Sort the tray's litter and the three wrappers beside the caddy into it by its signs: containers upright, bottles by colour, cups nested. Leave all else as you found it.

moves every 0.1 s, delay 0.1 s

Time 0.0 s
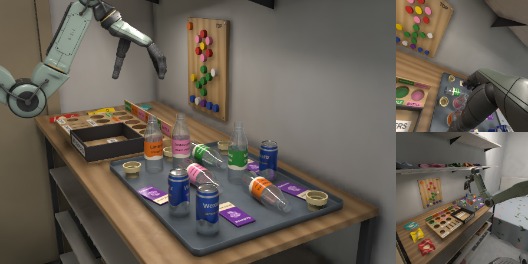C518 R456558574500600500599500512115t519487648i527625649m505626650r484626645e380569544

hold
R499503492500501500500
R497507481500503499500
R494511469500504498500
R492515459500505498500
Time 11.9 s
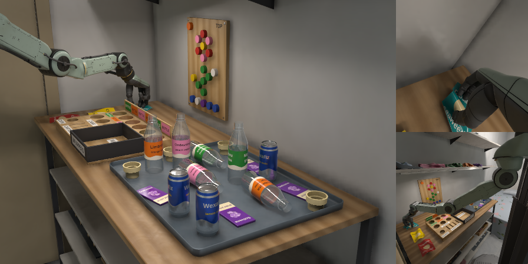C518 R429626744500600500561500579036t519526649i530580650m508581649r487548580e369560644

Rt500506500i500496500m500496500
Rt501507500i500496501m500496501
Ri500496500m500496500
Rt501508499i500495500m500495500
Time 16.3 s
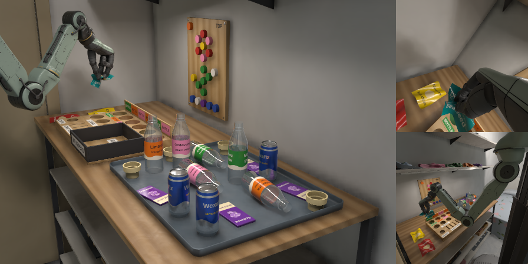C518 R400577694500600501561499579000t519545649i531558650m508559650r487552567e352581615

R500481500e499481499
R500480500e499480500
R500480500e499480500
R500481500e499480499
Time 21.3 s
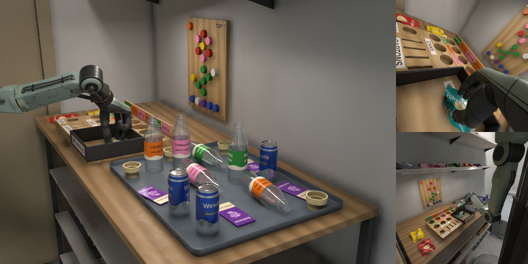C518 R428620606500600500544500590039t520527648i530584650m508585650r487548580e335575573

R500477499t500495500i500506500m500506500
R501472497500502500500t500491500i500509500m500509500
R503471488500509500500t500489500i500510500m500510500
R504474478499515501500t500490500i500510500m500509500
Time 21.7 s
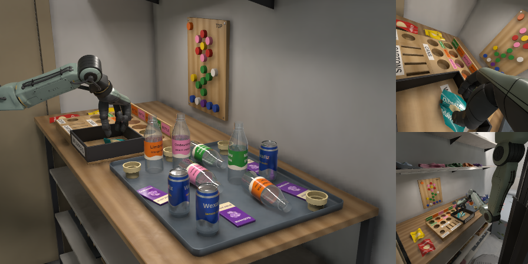C518 R429607604501600500549499587055t520519648i530593650m508594650r487548580e336575573

R504483472499518502500m500506500
R505491471499518501500
R505496472499518501500
R505498473499519501500
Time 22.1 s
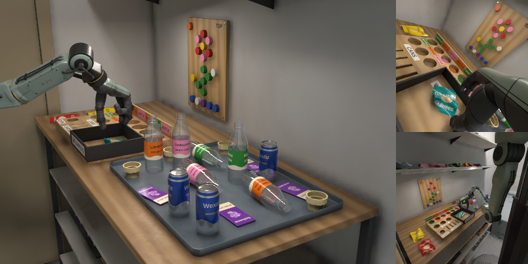C518 R431602593499600500569501573067t520513648i531600650m508599650r487548580e334575572

R505498472499519501500
R504499472499519500500
R504499473499519500500
R504499473499518500500
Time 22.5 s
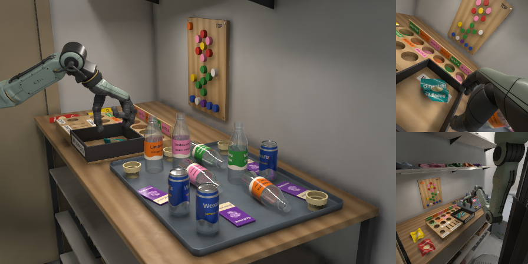C518 R433601579497600500589502546068t520513648i530600650m508600650r487548580e331576571

R504500473499518500500
R504500474499519500500
R504500474499519500500
R504500474499519499500
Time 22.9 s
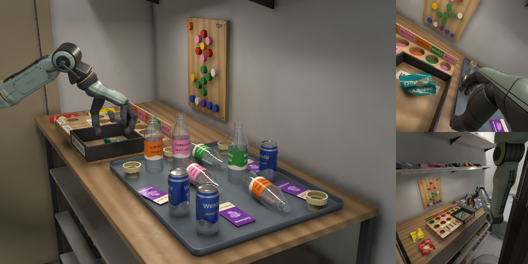C518 R435601567497600500598503518068t520513648i530600650m508600650r487548580e330576571

R504500475499518499500
R504500476499518500500
R505501476499519500500
R507502477499519499500
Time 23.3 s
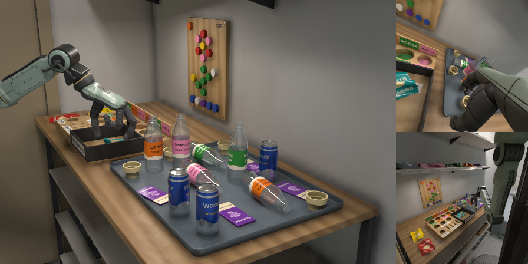C518 R436601557498600501600502493068t520513648i530600650m508600650r487548580e330576571

R510504478500519499500
R514507480500518499500
R521512483499518499500
R528517487499517499500
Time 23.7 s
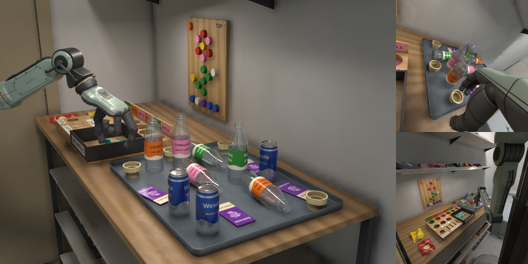C518 R442604547499600501593501465068t520513648i530600650m508600650r487548580e335575570

R526521492499512499500
R520520496499507499500
R510511499
hold
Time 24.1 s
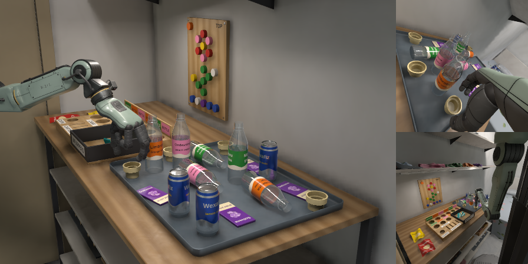C518 R452612544500600501586500450068t520513648i530600650m508600650r487548580e341574569

R500500500
hold
R500501500
R500505500499500500500
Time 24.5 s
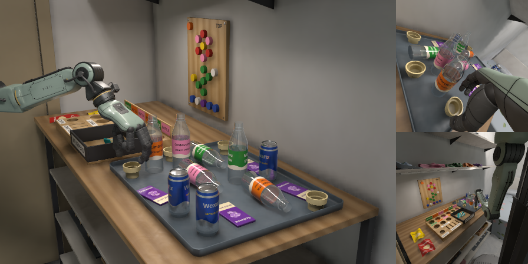C518 R452612544501600501587500450068t520513648i530600650m508600650r487548580e341574569

R500510499499501501500t500504500i500498500m500498500
R500513500t500507500i500495500m500495500
R501513500m500495500
R500513500t500505500i500495500m500495500
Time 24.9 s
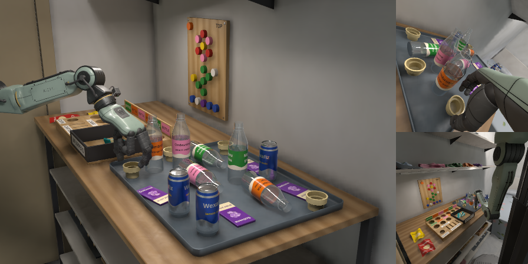C518 R452617544499600500586500449060t520517648i530597650m508597650r487548580e341574570

R500511500t500503500i500495500m500495500
R500507500t500503500i500495500m500495500
Rt500503500i500495500m500495500
Rt500503500i500495500m500495500
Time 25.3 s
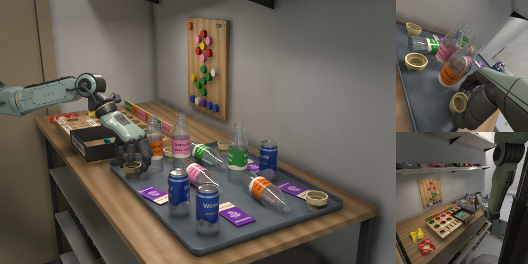C518 R452621543500600500586500449050t520522648i530591650m508590650r487548580e340574570

Rt500503500i500495500m500495500
Rt500499500i500501500m500499500
Rt500504500i500499500m500499500r500500499
Rt500508499i500498500m500498499r500500497
Rt501511498i500495499m500496498r500500496
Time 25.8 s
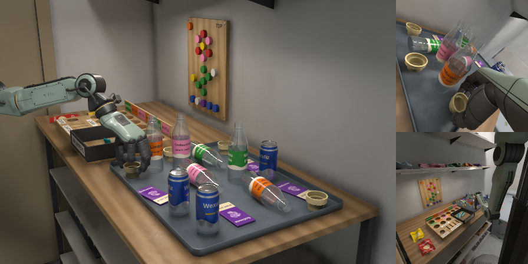C518 R452621543500600500586500449047t520522649i531589650m508588650r487548579e340574570

R500499500
R499492500t500510499i499494499m500494499r500500496
R498483501
R490474503500500499500r500500497
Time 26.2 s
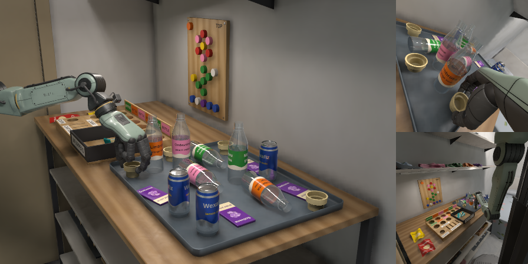C518 R452617544500600500586500449044t520524649i531587650m508587650r487548574e340574570

R481469507r500501497
R473471519
R469477530500498501500t501510498r500501497
R470483538501496502500
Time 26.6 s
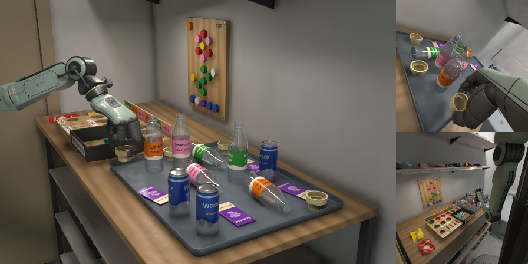C518 R441605551501600499587499450044t519524649i530587650m508586650r487549571e331576572

R473488542501495502500r500501497
R474491545500494502500
R475493546500494502500
R475495546501494502500r500502499
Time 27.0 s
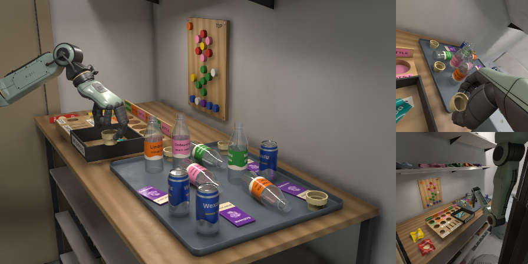C518 R431600568499600499590500456044t520524648i530587650m508586650r487550568e322576572

R475497547501493502500
R475498547501493502500
R475499547501493502500
R475500547501493502500
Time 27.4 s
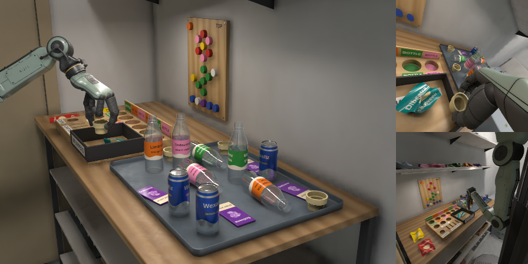C518 R419599588498600499594502465044t520524648i530587650m508586650r487552567e316575569

R475501547501493501500
R475502546501493501500
R475502547501493501500
R475502547501494501500
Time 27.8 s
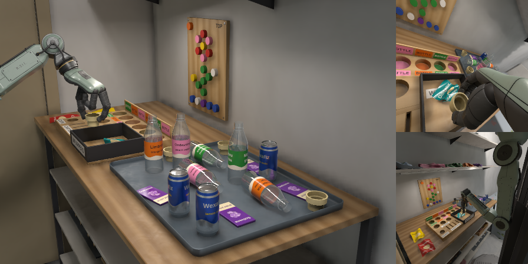C518 R407599611497600498597502476044t520524648i530587650m508586650r487552567e316575566

R474502547501494500500
R474504546501493500500
R474505546501493501500
R474504547502493500500
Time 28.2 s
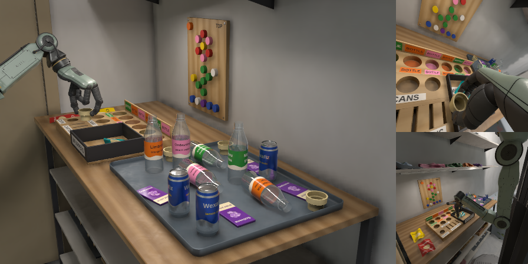C518 R397600629498600498599502484044t520524648i530587650m508586650r487552567e320576567

R473505546502493500500
R473507546501494500500
R474509546501494500500
R474511544501495500500
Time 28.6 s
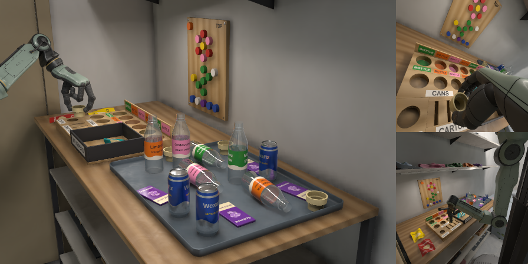C518 R384603651500600499600500494044t520524648i530587650m508586650r487552567e325576574

R475514541501496500500
R480515532501496500500
R487513522
R493508511501499500500
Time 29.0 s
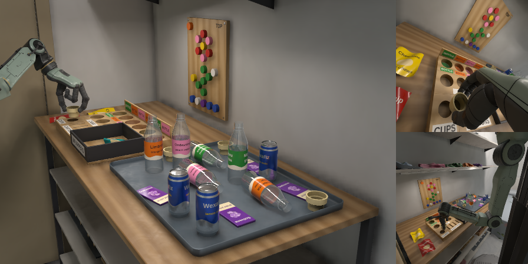C518 R376609664500600499600500499044t520524648i530587650m508586650r487552567e326575581

hold
hold
R500500500
hold
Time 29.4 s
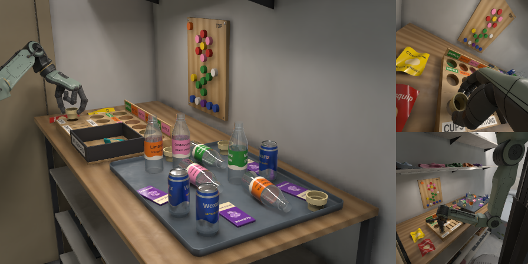C518 R375610666501600500600499500044t520524648i530587650m508586650r487552567e326575581

R500503502
R500505502499500500500
R500507501
R500508501
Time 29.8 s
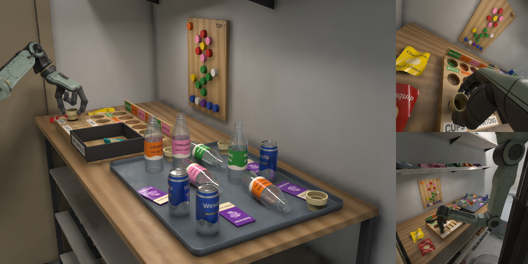C518 R374612667501600499600499500044t520524648i530587650m508586650r487552567e326575581

R500510500
R500509500
R500506499
hold
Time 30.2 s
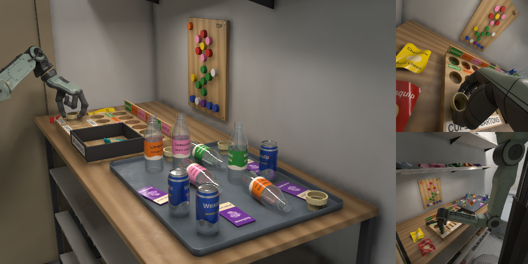C518 R374616667500600499600500500044t520524648i530587650m508586650r487552567e326575580

hold
hold
R500499501t500505499i500498499m500497499
Rt499500500i500499500m500499500
R500499500t500499500i500501500m500501500
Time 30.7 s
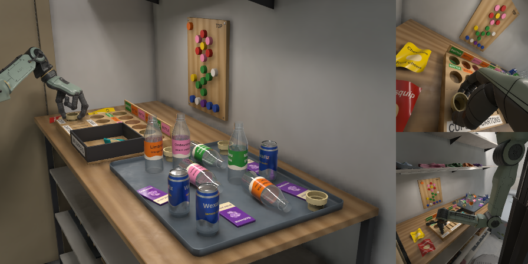C518 R374616667500600499600500500045t519523648i531588650m508587650r487552567e326575581

R500499500
R500499500t501500500i500501500m500502500
Rt500499500i500502500
Rt500495500i500505500m500506500r500500501
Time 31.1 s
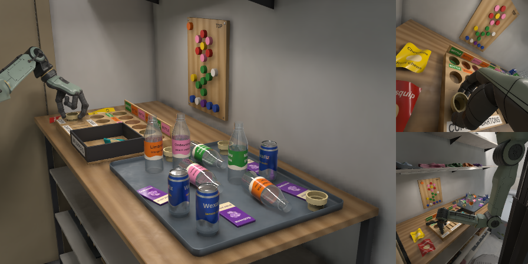C518 R374615667501600499600499500049t520521649i531590650m508589650r487552567e326575581

Rt500491500i500509500m500509500r500498505
Rt500493500i500507500r500499506
R500499500t500497500r500499506
R500493500r500499506
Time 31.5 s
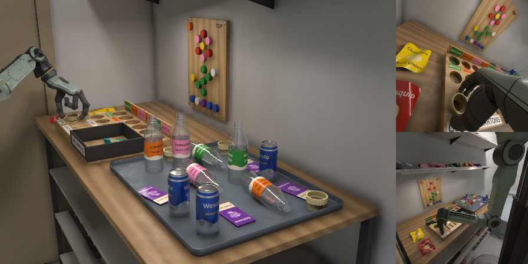C518 R374615667500600499600500500064t519514649i531597650m508598650r487551574e326575581

R500485500r500498505
R496480508500496500500r500498505
R490478518500490500500
R484487526500486500500
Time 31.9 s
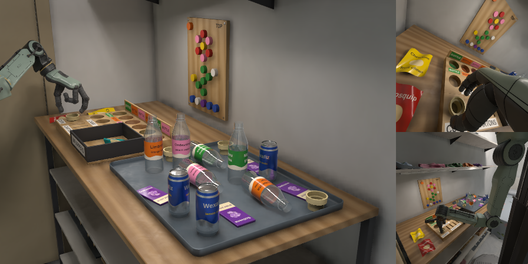C518 R372606672501600500600499510064t519514649i531598650m508598650r487548579e326575584

R480499531500483500500t500501500i500499500m500498499
R479508534500482500500t500505500i500495500m500495499
R478512535501483500500m500495500
R478517536501483501500t500505500i500495500m500495500
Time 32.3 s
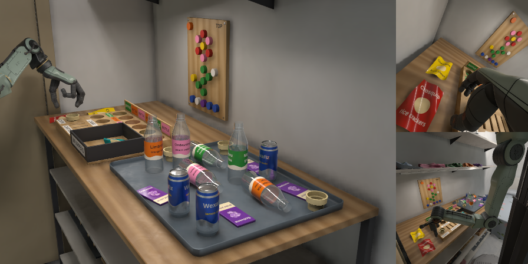C518 R363609685501600499595499532057t520518649i531594650m508594650r487548580e326574589

R478522536501484501500t500500501i500499500m500500501
R482521530501489501500t500504500i500498500m500498500r500500499
R487518520501493501500t500501500m500499500r500500501
R493511511t500502499m500498499r500500501
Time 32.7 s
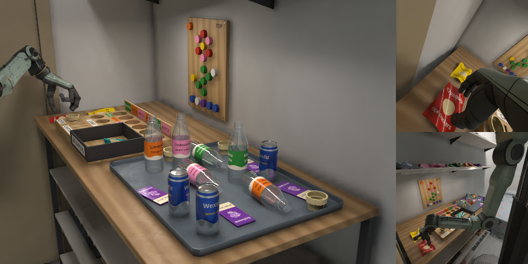C518 R355618698500600499587500549051t520521649i531591650m508591650r487548579e325573595

R498505503501499500500t500501500m500499500r500500501
hold
hold
R500505502
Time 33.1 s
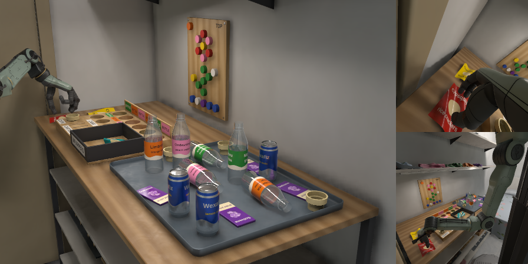C518 R355619699501600500587499550050t520522649i531591650m508590650r487548580e325573595

R500510503500500501500
R500512502
R500512501t500502500i500498500m500498500
R500513500t500505500i500495500m500495500
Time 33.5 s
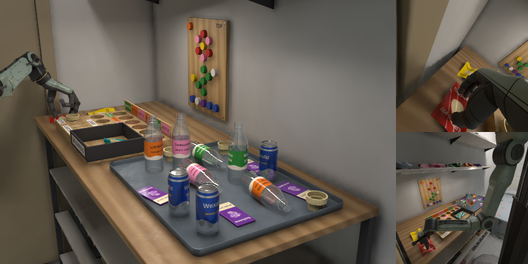C518 R355625700500600500587500550048t520523649i531590650m508589650r487548580e325573595

R500511499m500495500
R500506500t500505500i500495500m500495500
Rt500505500i500495500m500495500
Rt500505500i500495500m500495500
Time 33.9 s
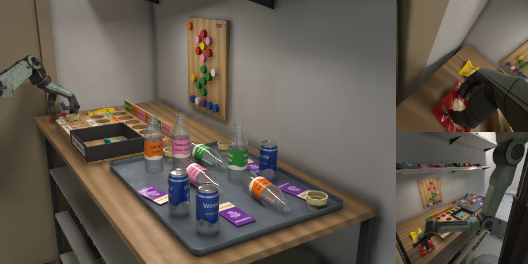C518 R355626700499600500587500550041t519525649i531584650m508584650r487548580e326573595

Rt500506500i500495500m500495500
Rt500507500i500495500m500495500
Rt501508499i500495500m500494500
Rt501509499i500495500m500494500
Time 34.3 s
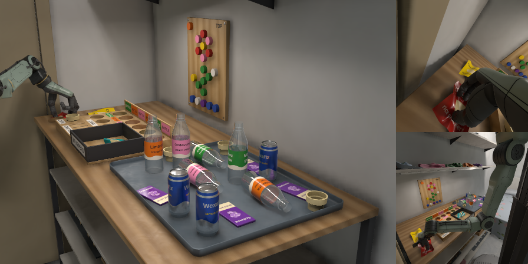C518 R355626700499600500587501550032t519527649i531578650m508578650r487548580e326573595

Rt501509499i500495500m500494500
Ri500495500m500494500
Rt500507500i500494500m500494500
Rt500507500i500494500m500494500
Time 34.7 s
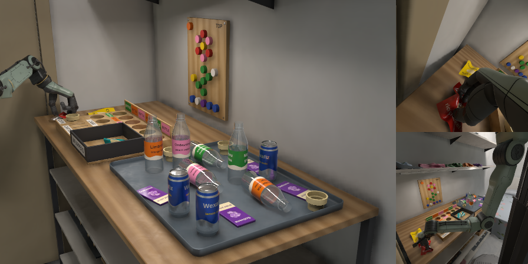C518 R355626700500600500587500550022t519531649i531572650m508572651r487548580e326573595

Rt500508499i500494499m500494499
Rt500509499i500493499m500493499
Rt500510499i500494500m500494500
Ri500495500m500494500
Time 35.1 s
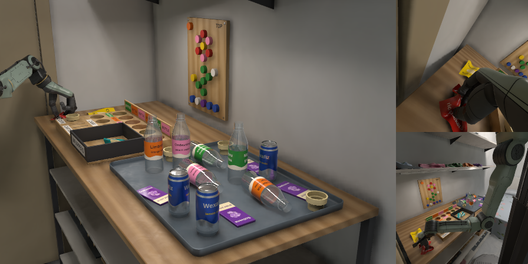C518 R354626700499600500587501550013t519534650i531566650m509567650r487548580e326573595

Rt500510499i500494500m500494500
Rt500509499i500494499m500493499
Rt500510499i500494499
Rt500507498i499498499m499498499
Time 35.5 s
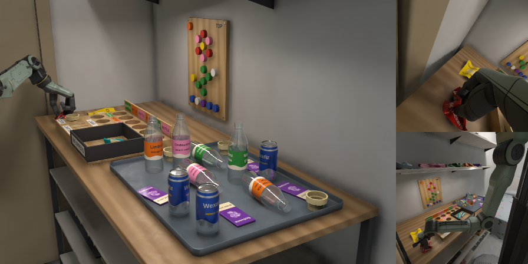C518 R354626700499600500587501550002t519539650i531560650m509560650r487548580e326573595

R501505499t501513497i498496499m499496498r500500498
Rt502518495i498494498m499493497r500500496
R501502499t502520494i498492497m499492496
R501496499r500500496
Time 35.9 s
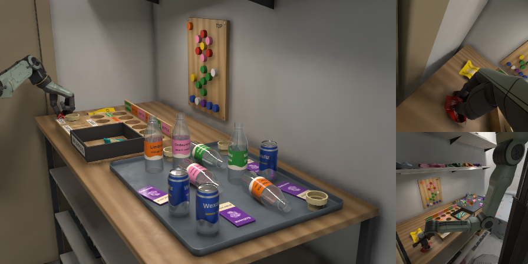C518 R355626700499600500587501550000t519544649i531559650m508558649r487548577e326573595

R500489500m499493497r500500497
R500481500r500500497
R503474495500499501500r500500497
R509468488499499502500r500501497
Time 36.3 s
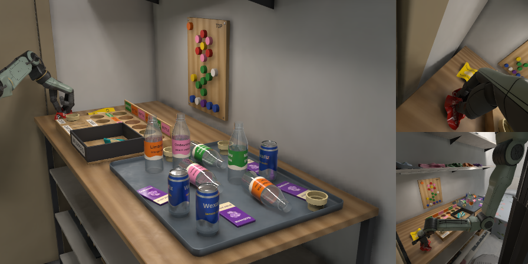C518 R355618699499600500587501550000t519546649i531559650m508555649r487548573e326573595

R515465479498498503500i497492497r500501497
R521466471497497503500r500501497
R524469465497497504500r500501497
R526473462497497504500t502516495
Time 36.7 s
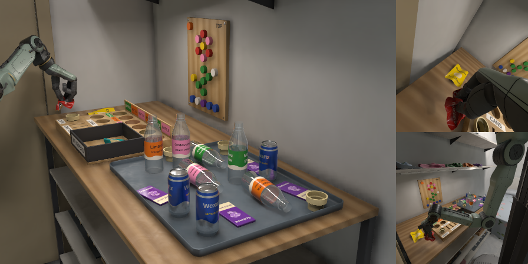C518 R365602685493600497584507554000t519545649i530559650m508555649r487550569e328574590

R527478460497497503500r500501498
R528483458497497503500r500502499
R528488457497497503500t502517494
R529493456497497502500
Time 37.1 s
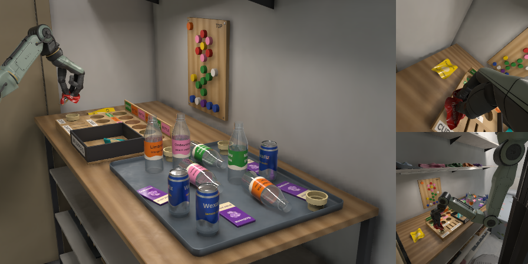C518 R375595668489599494581513557000t519546649i530559650m508555649r487552567e328575582

R529497455498497502500
R528500454499498501500
R527501455500498500500
R526503456500498499500
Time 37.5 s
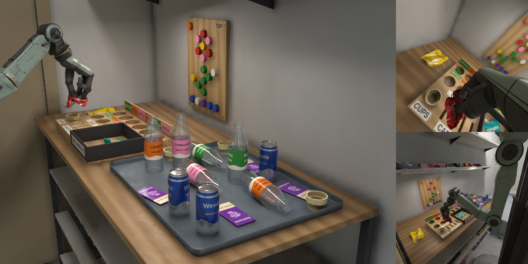C518 R388594648487599493578515560000t519546649i530559650m508555649r487552567e325576574

R526505457500498498500
R525508458501498498500
R524510459501498497500
R523513459501498496500
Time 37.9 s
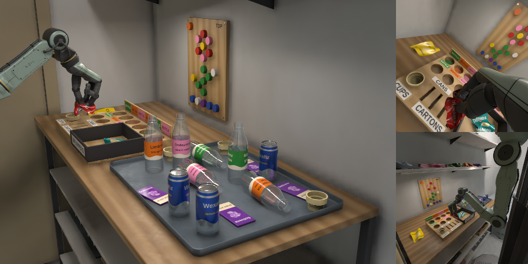C518 R401598627491599495576511564000t519546649i530559650m508555649r487552567e319576570

R523517459502499496500
R522524460502499496500
R521529461502499496500
R519533464502499496500
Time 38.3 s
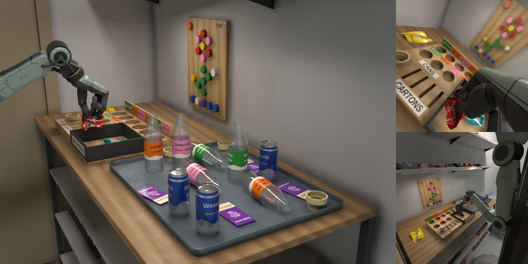C518 R411609610496600499575504566000t519546649i530559650m508555649r487552567e313575570

R517533467501500496500
R513529474501500497500
R509522482500500497500
R505512491
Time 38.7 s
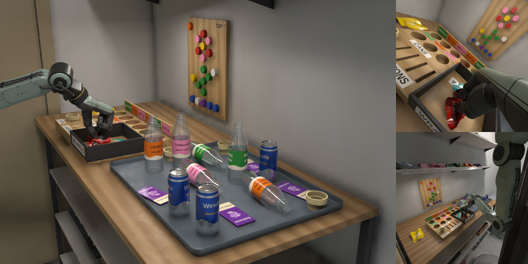C518 R416620600500600501575500566000t519546649i530559650m508555649r487552567e311575572

hold
R499500500500500500500
hold
R500500500
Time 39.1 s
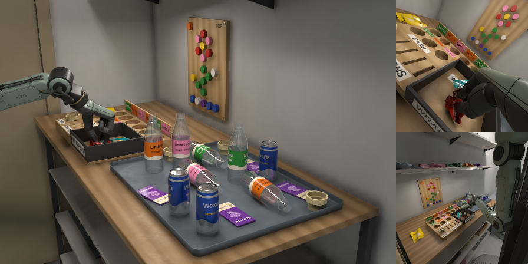C518 R416621599500600500575499566000t519546649i531559650m508555649r487552567e311575572

Rt502516494i498492497
Rt502508496i500500499m500504499r500499502
R500499500t501493499i501513502m501517501r500497508
R500498500t501483500i501522501m500522501r500499508
Rt501480501i501525501m500524502r500497509
R500499500t500486501i499518499m500516501r500499506
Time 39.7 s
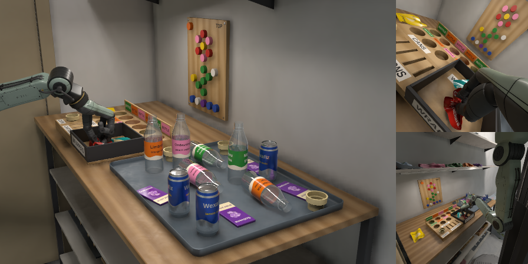C518 R416620599500600500575499566025t520532648i531576652m508576650r487550576e311575572

R500499500t500495500i499509498
R500498500
hold
hold
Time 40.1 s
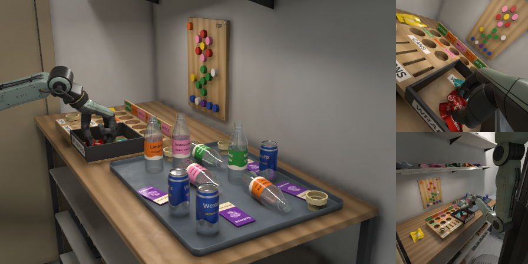C518 R416620599500600500575499566039t520527648i530585650m508585650r487549580e311575572

hold
hold
R500493500
R500485500t500498500i500502500m500502499
R501477499t500496500i500504500m500504499
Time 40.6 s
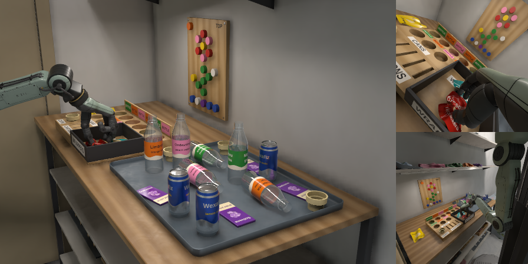C518 R416615599500600500575499566040t520526648i530586650m508586650r487549580e312575572

R503470497m500503500
R512464490500501500500
R522462482500503500500
R529464475500504501500
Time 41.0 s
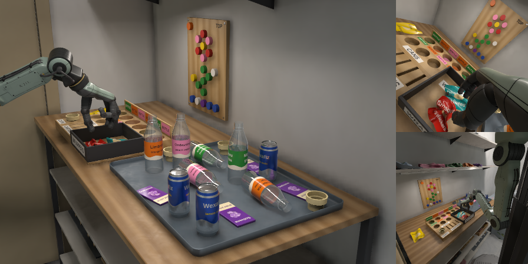C518 R421602595501600501577499564046t520524648i530589650m508589650r487549580e320576573

R534468471500504501500
R536471469499504501500
R535473468499505500500
R536475468500505500500
